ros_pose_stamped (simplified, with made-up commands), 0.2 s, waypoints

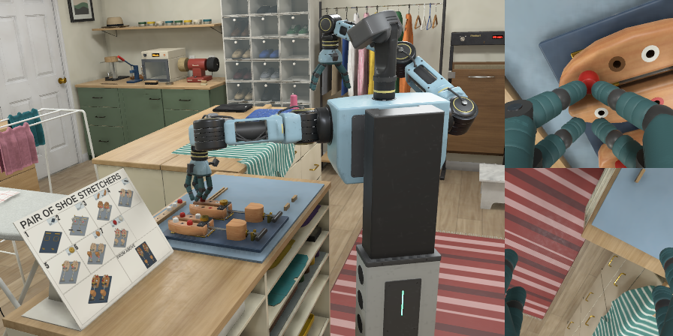R 463 56 1297, 1 1 -100, 0 100 1, 112, tips 19 -66 131, 19 66 131, -19 66 131, -19 -66 131. L 286 571 964, -9 10 -99, -74 -67 0, 3, tips 18 10 131, 19 -10 130, -19 -10 131, -19 10 131. Base. Camera -1408 498 1605, 95 -7 -31, -9 -99 -5
right_pose: {position: {x: 0.4626, y: 0.0564, z: 1.2968}, orientation: {x: 0.000, y: 1.000, z: 0.006, w: 0.007}}
right_gripper: {position: 0.1117}
right_thumb: {thumb_x: 0.0186, thumb_y: -0.0659, thumb_z: 0.1311}
right_index: {index_x: 0.0186, index_y: 0.0657, index_z: 0.1312}
right_middle: {middle_x: -0.0186, middle_y: 0.0657, middle_z: 0.1312}
right_ring: {ring_x: -0.0186, ring_y: -0.0657, ring_z: 0.1312}
left_pose: {position: {x: 0.2857, y: 0.5709, z: 0.9642}, orientation: {x: -0.912, y: 0.405, z: 0.062, w: 0.028}}
left_gripper: {position: 0.0031}
left_thumb: {thumb_x: 0.0183, thumb_y: 0.0097, thumb_z: 0.1306}
left_index: {index_x: 0.0186, index_y: -0.0096, index_z: 0.1302}
left_middle: {middle_x: -0.0186, middle_y: -0.0104, middle_z: 0.1313}
left_ring: {ring_x: -0.0186, ring_y: 0.0104, ring_z: 0.1307}
base: {forward: 0.0000, left: 0.0000, turn_left: 0.000}

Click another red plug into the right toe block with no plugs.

right_pose: {position: {x: 0.4627, y: 0.0571, z: 1.2963}, orientation: {x: 0.000, y: 1.000, z: 0.005, w: 0.007}}
left_pose: {position: {x: 0.2857, y: 0.5716, z: 0.9530}, orientation: {x: -0.912, y: 0.404, z: 0.064, w: 0.028}}
left_gripper: {position: 0.0061}
left_thumb: {thumb_x: 0.0185, thumb_y: 0.0112, thumb_z: 0.1313}
left_index: {index_x: 0.0186, index_y: -0.0112, index_z: 0.1311}
left_middle: {middle_x: -0.0186, middle_y: -0.0105, middle_z: 0.1311}
left_ring: {ring_x: -0.0186, ring_y: 0.0106, ring_z: 0.1306}
base: {forward: -0.0002, left: -0.0002, turn_left: 0.000}
